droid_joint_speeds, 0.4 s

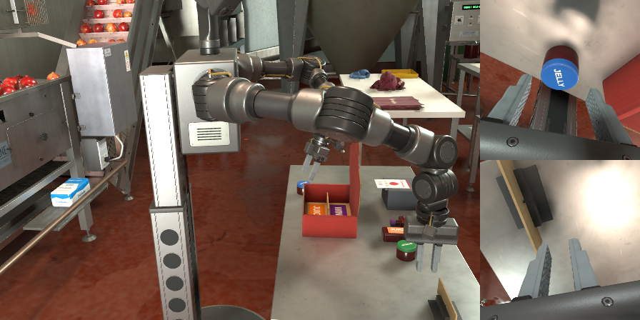R joints 95 45 -125 69 -61 13 39, 570 -491 89, 0 -1 -100, -98 21 -1, 22. L joints 86 25 -110 108 -69 12 4, 380 159 81, -37 -7 -93, 20 -98 0, 64. Torso joints 805. Base. Camera 148 -1401 705, -1 94 -34, 100 0 -4

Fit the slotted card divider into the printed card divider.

[-0.15, -0.20, 0.03, -0.75, -0.11, 0.34, -0.56, 0.80, 0.02, 0.01, 0.01, 0.03, -0.01, 0.01, 0.03, 0.42, -0.012, 0.000, 0.000, 0.000]
